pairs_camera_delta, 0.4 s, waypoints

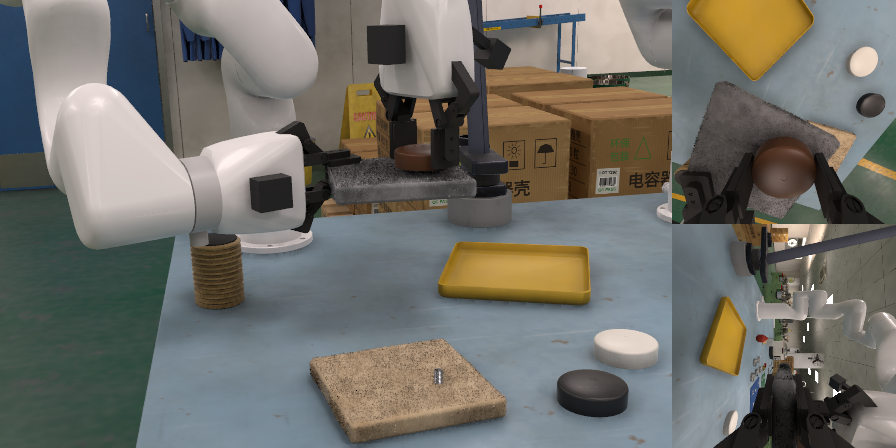R 0 -57 916, 87 -17 47, -4 -96 -26, 18. L 89 -83 845, 4 96 26, 54 20 -82, 59. Camera 354, -4 -96 -27

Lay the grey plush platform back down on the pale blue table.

R: position x=+0 y=-1 z=+0 rotation rx=-0.2 ry=+0.2 rz=-0.3 grip=-18 | L: position x=+0 y=+1 z=+0 rotation rx=+0.0 ry=-0.5 rz=-0.2 grip=+11
